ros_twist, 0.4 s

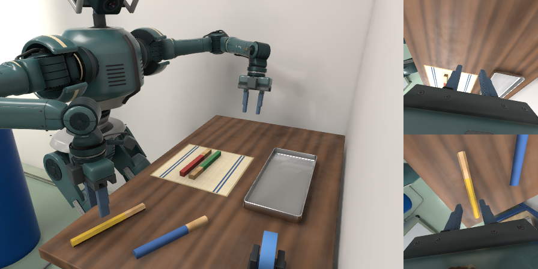R 323 -374 65, 1 0 -100, 94 -34 1, 40. L 472 244 123, 1 -26 -97, 100 0 1, 40. Base. Camera 757 -745 460, -41 82 -39, 90 44 0

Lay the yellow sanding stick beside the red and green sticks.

right_twist: {linear: {x: 0.011, y: 0.017, z: -0.041}, angular: {x: 0.00, y: 0.00, z: 0.02}}
right_gripper: {position: 0.040}
left_twist: {linear: {x: 0.000, y: 0.002, z: 0.000}, angular: {x: 0.00, y: 0.00, z: 0.00}}
left_gripper: {position: 0.040}
cmd_vel: {linear: {x: 0.000, y: 0.000}, angular: {z: 0.000}}
